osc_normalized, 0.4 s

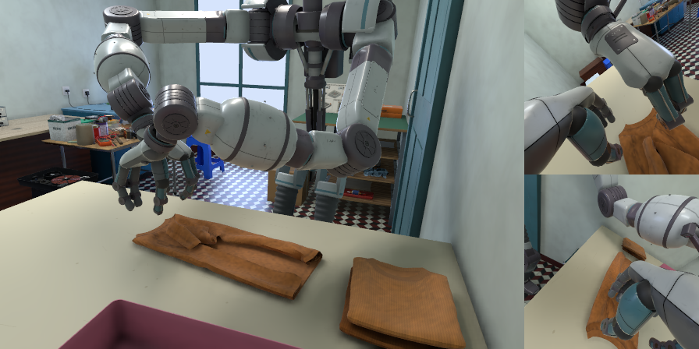R 588 -108 922, -1 -1 -100, -8 100 -1, 48, tips 21 24 154, 30 92 155, 6 93 155. L 709 -84 926, 0 0 -100, -8 100 0, 48, tips 22 -24 153, 30 -92 155, 6 -92 154. Base. Camera 1207 520 1245, -82 -49 -31, -52 85 3

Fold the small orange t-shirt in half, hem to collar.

[0.002, 0.013, -0.118, 0.000, 0.000, 0.000, 0.18, -0.001, -0.007, 0.000, 0.000, 0.012, 0.000, 0.000, 0.000, 0.000, -0.014, 0.000, -0.119, 0.000, 0.000, 0.000, 0.18, 0.000, 0.000, 0.000, 0.000, 0.000, 0.000, 0.000, 0.000, 0.000, 0.000, 0.000, 0.000]
